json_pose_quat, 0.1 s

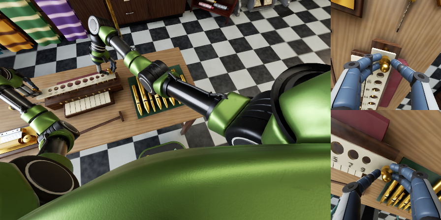R 644 165 151, 0 0 -100, 56 -83 0, 19, tips 0 -19 146, 12 17 147, -12 17 147. L 620 563 151, 0 -1 -100, 97 24 -1, 20, tips 0 19 146, 12 -17 147, -12 -18 147. Base. Head -16 68. Camera 90 -13 751, 35 -10 -93, -28 -96 0
{"right": {"position": [0.644, 0.165, 0.151], "rotation": [0.001, 0.956, 0.293, 0.001], "gripper": 0.019, "thumb": [0.000, -0.019, 0.146], "index": [0.012, 0.017, 0.147], "middle": [-0.012, 0.017, 0.147]}, "left": {"position": [0.620, 0.563, 0.151], "rotation": [0.001, 0.618, 0.786, -0.005], "gripper": 0.020, "thumb": [0.000, 0.019, 0.146], "index": [0.012, -0.017, 0.147], "middle": [-0.012, -0.018, 0.147]}, "base": [0.000, 0.000, 0.000], "head": [-0.279, 1.190]}

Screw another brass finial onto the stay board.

{"right": {"position": [0.645, 0.165, 0.151], "rotation": [0.001, 0.994, 0.110, 0.000], "gripper": 0.002, "thumb": [0.000, -0.011, 0.142], "index": [0.012, 0.011, 0.144], "middle": [-0.012, 0.011, 0.144]}, "left": {"position": [0.620, 0.562, 0.151], "rotation": [-0.001, 0.754, 0.657, -0.002], "gripper": 0.002, "thumb": [0.000, 0.011, 0.142], "index": [0.012, -0.010, 0.144], "middle": [-0.012, -0.011, 0.144]}}
